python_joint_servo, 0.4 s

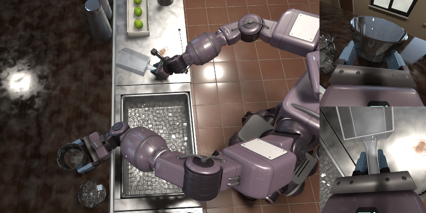R joints 98 8 -89 56 -131 50 68, 756 200 878, 62 23 -75, 35 -94 1, 26. L joints -34 130 14 87 -151 71 127, 618 743 1158, 31 95 -3, 95 -31 1, 79. Torso joints 187. Camera 306 654 2058, 24 -25 -94, -74 -67 -1
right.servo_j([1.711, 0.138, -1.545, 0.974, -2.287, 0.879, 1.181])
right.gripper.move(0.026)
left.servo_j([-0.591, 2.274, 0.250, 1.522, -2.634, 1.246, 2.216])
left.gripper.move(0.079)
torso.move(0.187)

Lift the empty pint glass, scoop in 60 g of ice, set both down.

right.servo_j([1.711, 0.140, -1.542, 0.973, -2.280, 0.877, 1.176])
right.gripper.move(0.060)
left.servo_j([-0.594, 2.273, 0.249, 1.522, -2.636, 1.245, 2.221])
left.gripper.move(0.094)
